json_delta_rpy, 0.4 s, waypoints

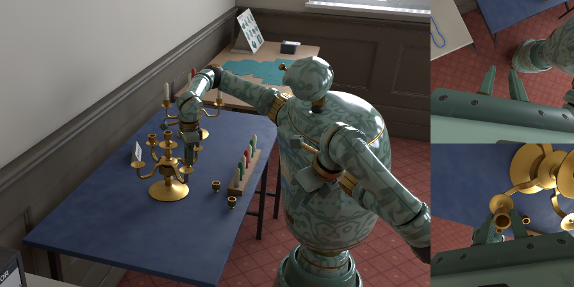R 452 -236 197, -1 -1 -100, 1 -100 1, 30. L 334 352 383, 14 -41 -90, -94 -34 1, 26. Base. Camera 813 1160 985, -28 -85 -45, -96 29 3

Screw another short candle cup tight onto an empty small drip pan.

{"right": {"position": {"x": 6.9, "y": 0.0, "z": -14.3}, "rotation": {"roll": 0.5, "pitch": 0.1, "yaw": 0.0}, "grip": 0.18}, "left": {"position": {"x": 0.0, "y": -0.1, "z": 0.0}}, "base": {"forward": 0.0, "left": -0.1, "turn_left": 0.0}}
